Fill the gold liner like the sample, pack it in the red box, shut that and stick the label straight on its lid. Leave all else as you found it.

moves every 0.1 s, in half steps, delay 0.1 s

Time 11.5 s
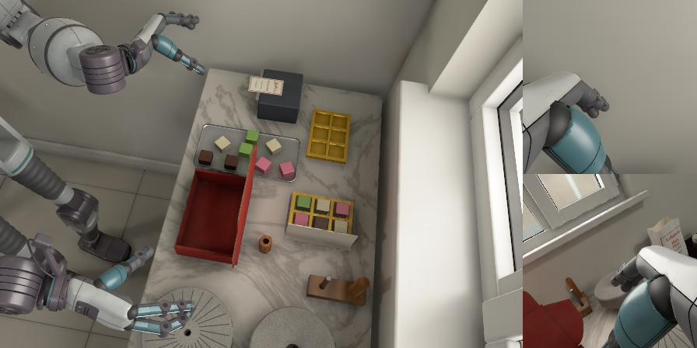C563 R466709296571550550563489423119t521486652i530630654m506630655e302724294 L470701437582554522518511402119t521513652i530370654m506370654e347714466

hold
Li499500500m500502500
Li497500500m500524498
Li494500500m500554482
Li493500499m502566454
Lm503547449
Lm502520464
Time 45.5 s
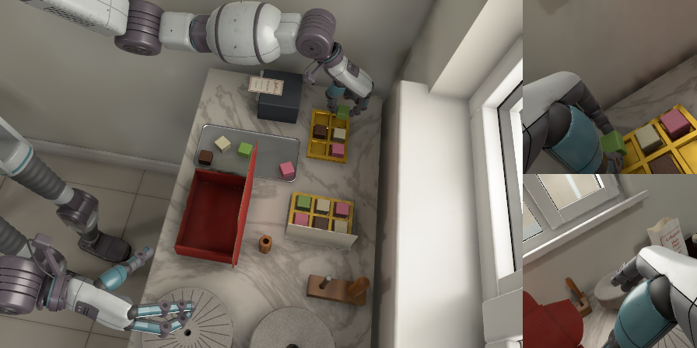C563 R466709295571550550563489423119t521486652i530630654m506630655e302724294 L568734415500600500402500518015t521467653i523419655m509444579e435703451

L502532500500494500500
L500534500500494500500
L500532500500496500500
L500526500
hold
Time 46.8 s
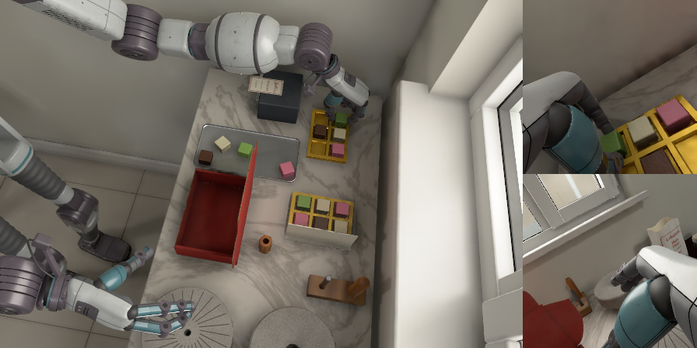C563 R466709296570550550563489423119t521486652i530630654m506630655e302724294 L568742415500600500401500514015t521467653i523419655m509444579e433705449

hold
Lt500501500i500499500
Lt500501500i500498500
Lt500504500i499495500
Li499494500
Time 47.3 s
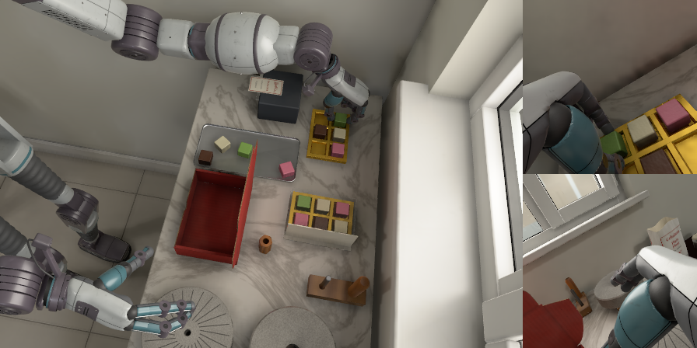C563 R466709296570550550563489423119t521486652i530630654m506630655e302724294 L568743415500600500401500514019t521470653i523417655m509444579e433705449

Lt500502500i499494500
Lt501499500i500498500m500501506
Lt500499500m500502509
Li500501500m500502509
L500494500m500500507
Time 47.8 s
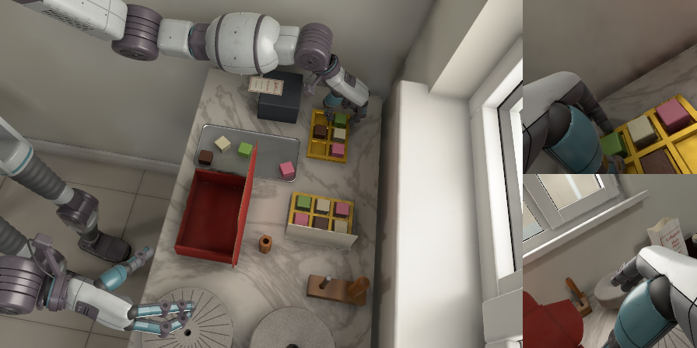C563 R466709295571550550563489423119t521486652i530630654m506630655e302724294 L568743415500600500401500514022t521471653i522412655m509446587e433705449

L500486500m500500503
L496472498498498500500m500500503
L488458493496496500500m500500502
L467460482488492499500m500499502
L442478468478484498500
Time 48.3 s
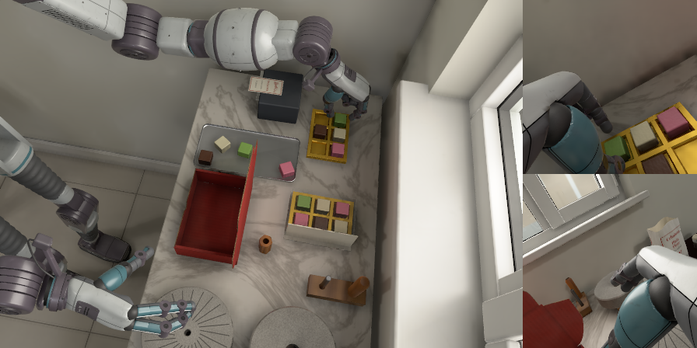C563 R466709295571550550563489423119t521486652i530630654m506630655e302724294 L565735414501600496401501511022t521471653i522412655m509446592e432705449

L419498456472480498500e418556472
L411502449468476498500e404562463
L408504447466476498500e399558456
L408506447466476498500
L408504447466476498500
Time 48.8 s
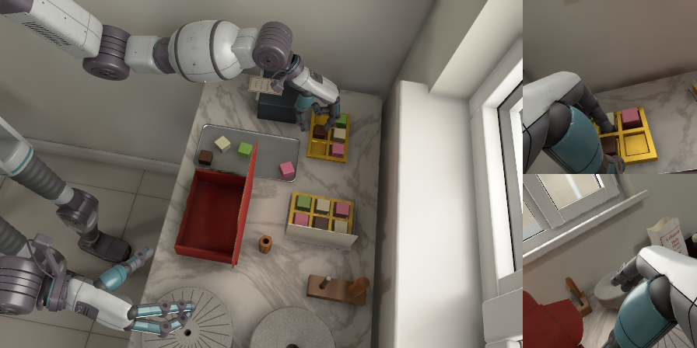C563 R466709295570550550563489423119t521486652i530630654m506630655e302724294 L544734400507595469401504490022t521471653i522413655m509446593e407720440

L408506447466476498500e390542446
L415506452468478498500e399526481
L429504457472482498500e416510520
L446502468480486499500e440502528
L463506479486490501500e457502509
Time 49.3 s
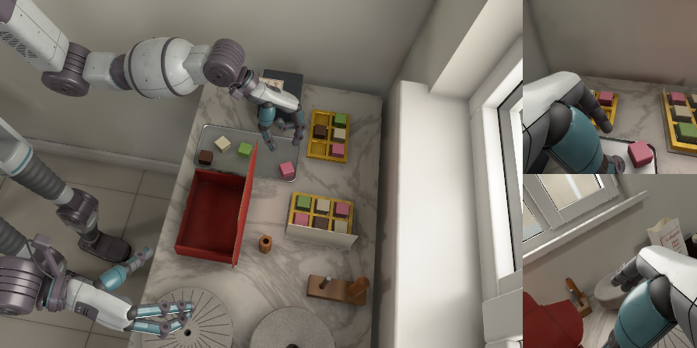C563 R465709295571550550563489423119t521486652i530630654m506630655e302724294 L524734388517584448404502471022t521471653i522413655m509446593e384726437

L479504486492496501500e474504494
Le490502495
hold
hold
hold
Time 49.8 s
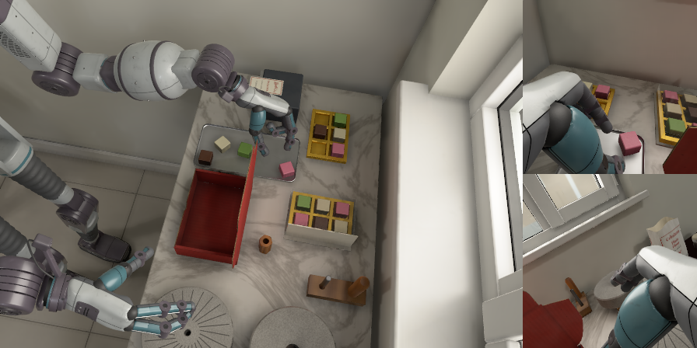C563 R466709295571550550563489423119t521486652i530630654m506630655e302724294 L522734386518582446405500469022t521471653i522413655m509446593e381726436

L507504492t500502500i499498500e508498507
L515508483e517496515
L526516472t500502500i500498500e529494516
L533522466e530496498
L526526470e521500484
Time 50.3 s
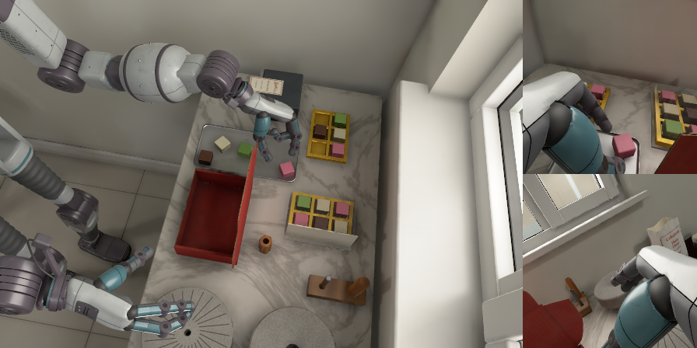C563 R466709296571550550563489423119t521486652i530630654m506630655e302724294 L526738381517582446405500470025t521473653i522411655m509445593e386725438

L516528475498498500500e507504480
L507528484e499504486
L505520488e499504488
L502510494
hold
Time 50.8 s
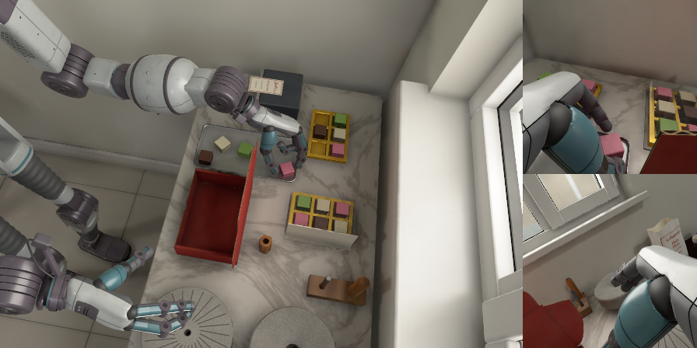C563 R466709296570550550563489423119t521486652i530630654m506630655e302724294 L529743377518582445405500469025t521473653i522410655m509445593e387726435

hold
hold
Lt500498500i500502500
Lt500494500i500506500
hold
Lt500495500i500506500
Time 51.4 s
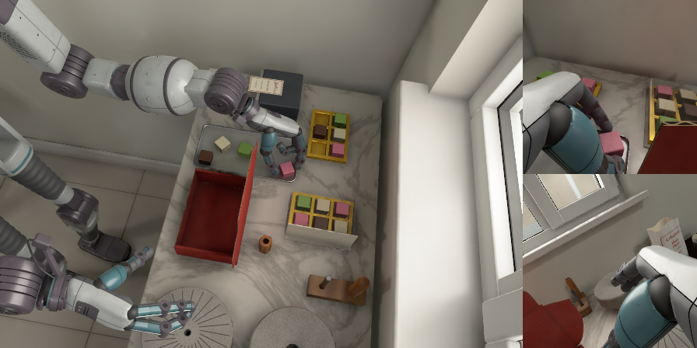C563 R466709295571550550563489423119t521486652i530630654m506630655e302724294 L529743377518582445405500469019t521469653i522414655m509445593e387726435

Lt500496500i500500499
Lt500496500
Lt501498499i501505499
Lt501496499i502510499m500500497
Lt501493498i502513498m500501496
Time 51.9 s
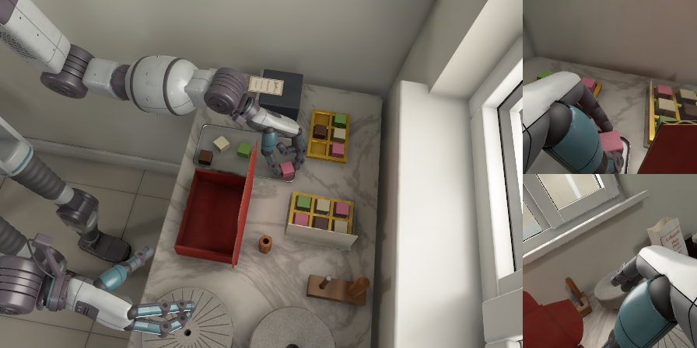C563 R466709296570550550563489423119t521486652i530630654m506630655e302724294 L529743377518582445405500469015t521466653i523416655m509445592e387726435

Lm500500496
L500498498t501494499i500505499m500500496
L500490498t501497500i500502500m500500496
L500478500m500500496
L502458504500498500500t500497499i500503499m500500497
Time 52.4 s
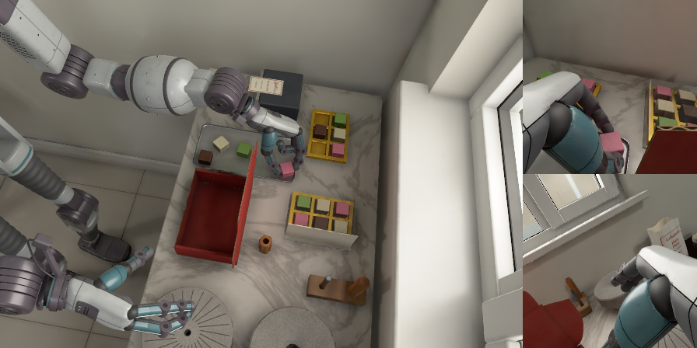C563 R466709295571550550563489423119t521486652i530630654m506630655e302724294 L529742377518582445405500469015t522467653i523417655m509446585e387726435

L505442510500494500500t500495499i500505499
L516434527500480500500e522496500
L525438548502464500500e524496500
L534446561502454500500i501505499e527496490
L535458563500450500500t501494499i501507499e531496490
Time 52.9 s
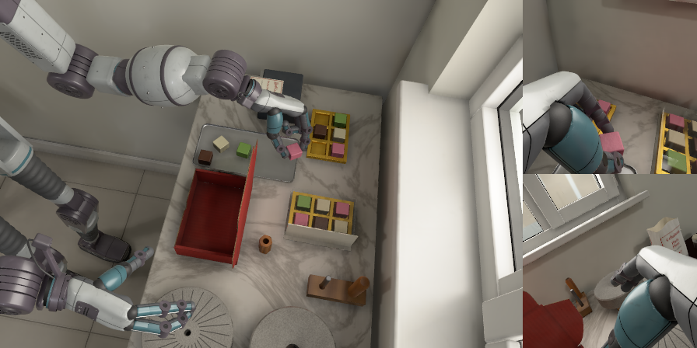C563 R466709296571550550563489423119t521486652i530630654m506630655e302724294 L534726386530582451414500449014t521466653i523418655m509446583e392725434

L537472565500450500500t501493499m500499498e532498476
L537486565502450500500t501492498i501508498m500499497e534498480
L539498565502448500500t501491498i501509498m500499497e537494485
L539510563502448500500t501490498i502510498m500500498e538494479
L539526563502448500500m500500498e539492485
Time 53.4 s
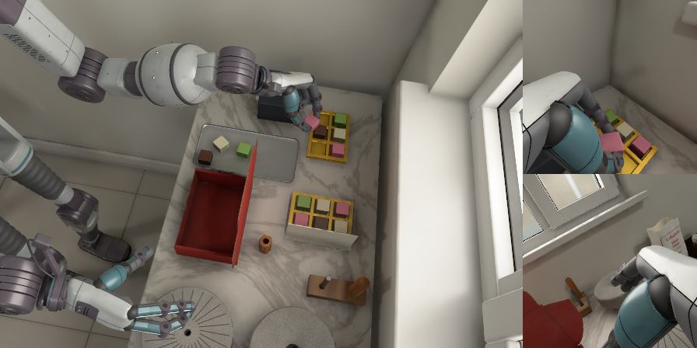C563 R466709295571550550563489423119t521486652i530630654m506630655e302724294 L545723403548582468445500417014t521466653i523418655m509444580e401724429

L538538561502450502500i501510498e539490485
L536544559502454500500e536492475
L531544548502460500500e531494466
L520540532502472500500e524496480
L513522519502482500500e518494499
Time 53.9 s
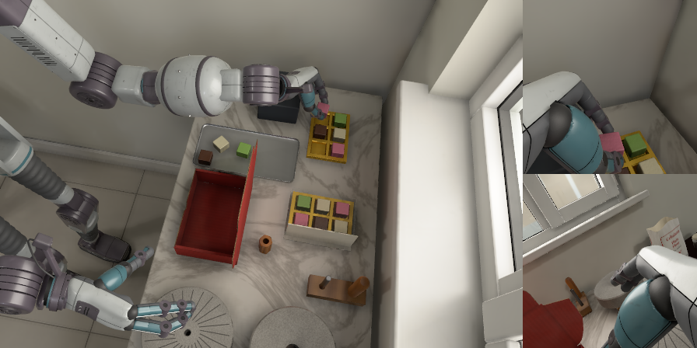C563 R466709295570550550563489423119t521486652i530630654m506630655e302724294 L553733417556582487478500402014t521466653i523418655m509445579e409723424

L507510511t500492498i501508498e512496505
Lt500495499i501505499e506498502
L500502500i501504499m500500502
Lt501495499m500500503
L500502500m500501504
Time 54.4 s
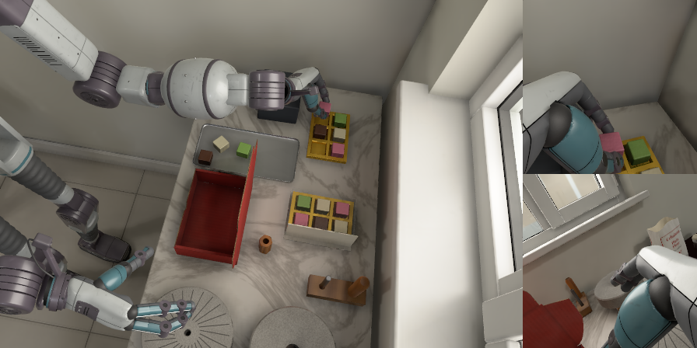C563 R466709295571550550563489423119t521486652i530630654m506630655e302724294 L554734418556582490482500402015t521466653i523418655m509445580e410722425

L500510500500498500500
L500520498
L500528496500498500500
L500532498
L500530500
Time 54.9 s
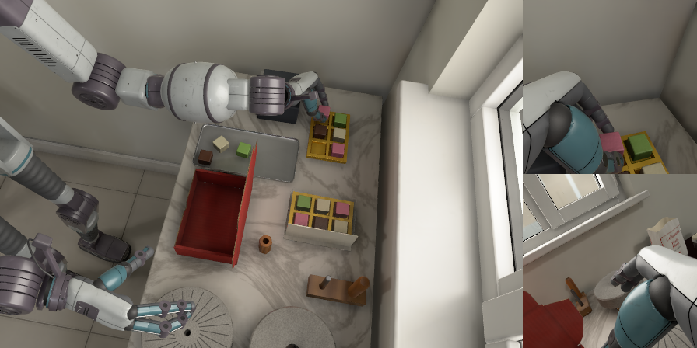C563 R466709295570550550563489423119t521486652i530630654m506630655e302724294 L554739418556582490483500401014t521466653i523418655m509446583e409723423

L500524500
hold
L500504500
Li501506499
Lt499496499i500506499
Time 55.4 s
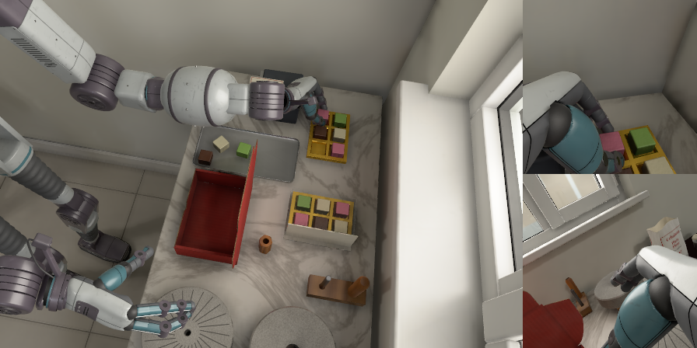C563 R466709296571550550563489423119t521486652i530630654m506630655e302724294 L554742418557582490483500401014t522466653i523418655m509446583e409723423

Lt499497499i500505499
L502502502t500499500i500502500
Lt500501500i501500500
L502502504i500499500
L502502504t500501500i500499500
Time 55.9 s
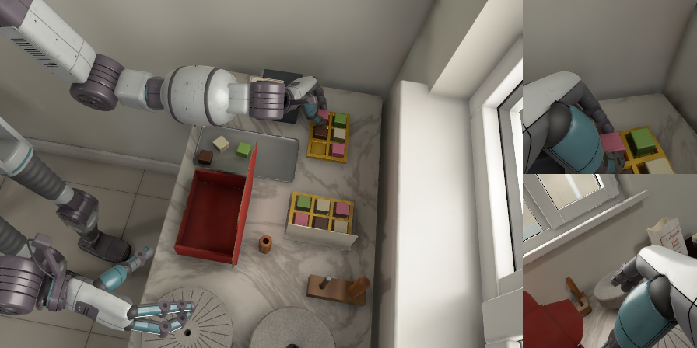C563 R465709295570550550563489423119t521486652i530630654m506630655e302724294 L554742418557582490483500402016t523467653i523417655m509446583e409723423

L502492504i500498500e503498508
L500480502t500503500i500497500e505496508
L496458500t500504500i500496500e508496507
L488440495500502502500
L471428490502508504500t499501500m500500504
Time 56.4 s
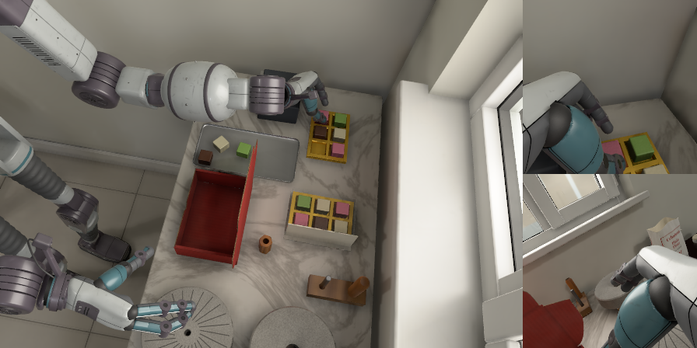C563 R466709296570550550563489423119t521486652i530630654m506630655e302724294 L553735418556582490482500402022t522471653i523412655m509446583e410722425

L453420485504512506500i499500499m500500506
L439420481505514508500m500500507e486502523
L435418481505516510500m500500505e488500525
L429424479505518510500e488500525
L424428476505520512500m500500502e486500523
